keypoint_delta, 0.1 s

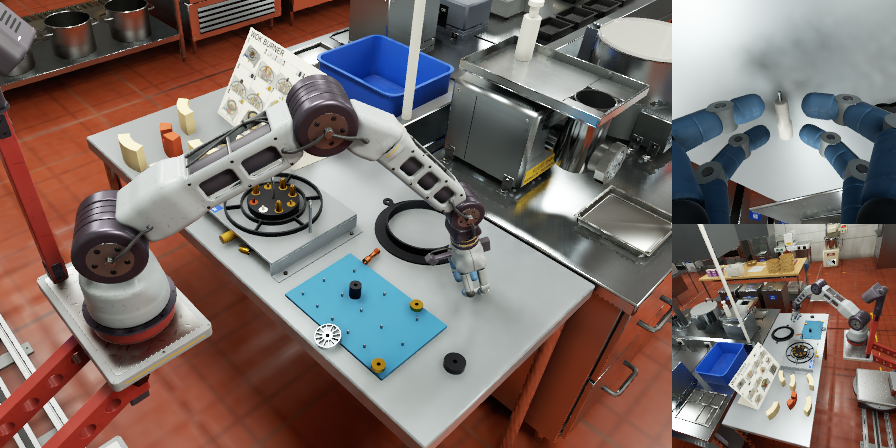R 338 981 945, 25 97 5, -20 0 98, 25, tips 18 -21 131, 18 21 130, -18 21 146, -18 -21 146. Base. Camera 1012, 2 65 76, 100 -3 0

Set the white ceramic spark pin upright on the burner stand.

R500516496501500507498500497t500500500i500500500m500500500r500500500
